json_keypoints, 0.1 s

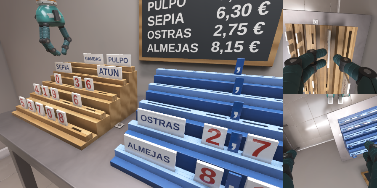R 422 -121 417, 0 0 -100, 0 100 0, 126, tips 0 -75 146, 12 74 147, -12 74 147. L 342 677 211, 9 3 -100, 96 26 9, 12, tips 0 15 145, 12 -14 147, -12 -14 146. Base. Head 45 19. Camera 174 66 222, 67 67 -32, 71 -71 0
{"right": {"points": [422.1, -121.7, 536.8, 422.1, -194.4, 416.6, 422.0, -48.3, 417.0], "thumb": [0.0, -74.9, 145.6], "index": [11.5, 73.6, 146.7], "middle": [-11.5, 73.6, 146.7]}, "left": {"points": [331.5, 673.3, 330.4, 357.3, 680.9, 212.4, 326.4, 672.5, 209.5], "thumb": [0.0, 15.1, 145.5], "index": [11.5, -14.1, 146.6], "middle": [-11.5, -14.2, 146.4]}, "base": [0.0, 0.0, 0.000], "head": [0.784, 0.324]}

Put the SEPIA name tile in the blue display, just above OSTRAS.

{"left": {"points": [331.5, 673.3, 315.4, 357.5, 680.9, 197.4, 326.3, 672.4, 194.5], "thumb": [0.0, 15.4, 145.6], "index": [11.5, -14.3, 146.6], "middle": [-11.5, -14.3, 146.4]}, "base": [-0.1, 0.1, 0.000]}
